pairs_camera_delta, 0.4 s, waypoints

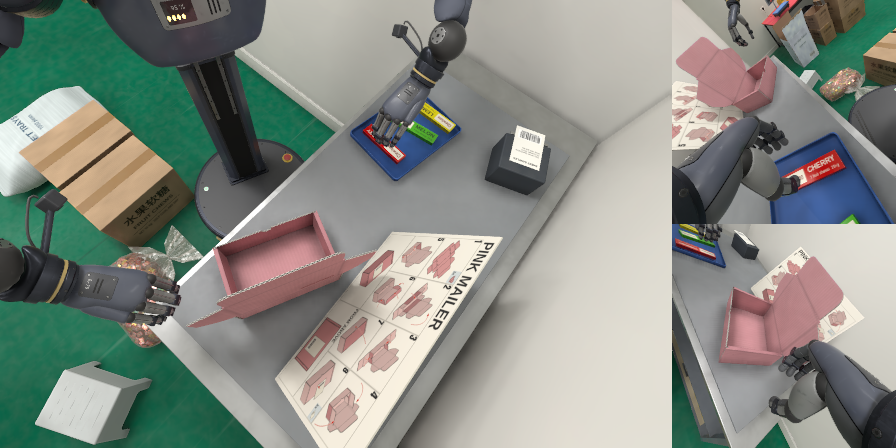R -313 118 574, 2 35 94, 99 12 -6, 40, tips 15 19 124, 21 74 125, 4 74 125, -13 75 122, -27 77 109. L 126 -235 811, -8 37 93, 68 -66 32, 49, tips 15 -15 124, 21 -79 125, 4 -79 125, -13 -80 121, -28 -81 109. Camera 1617, 7 -34 -94

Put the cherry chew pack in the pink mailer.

R: position x=+0 y=+0 z=+0 grip=-1 thumb thumb_x=+0 thumb_y=+0 thumb_z=+0 index index_x=+0 index_y=+0 index_z=+0 middle middle_x=+0 middle_y=+0 middle_z=+0 little little_x=+0 little_y=+0 little_z=+0 | L: position x=+7 y=-9 z=+6 rotation rx=+1.3 ry=+1.8 rz=+3.5 grip=-1 thumb thumb_x=+0 thumb_y=+0 thumb_z=+0 index index_x=+1 index_y=+0 index_z=+0 middle middle_x=+0 middle_y=+0 middle_z=+0 ring ring_x=+0 ring_y=+0 ring_z=+0 little little_x=+0 little_y=+0 little_z=+0
